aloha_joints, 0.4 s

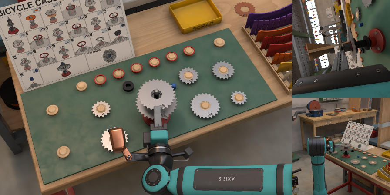R joints -64 -21 139 -97 77 28, 427 255 133, 98 -21 0, 0 0 -100, 1. Camera -157 408 1143, 53 -11 -84, -24 -97 -2
[-1.114, -0.371, 2.420, -1.692, 1.352, 0.494, 0.01]

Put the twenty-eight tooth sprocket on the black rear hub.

[-1.115, -0.366, 2.427, -1.695, 1.354, 0.507, 0.00]
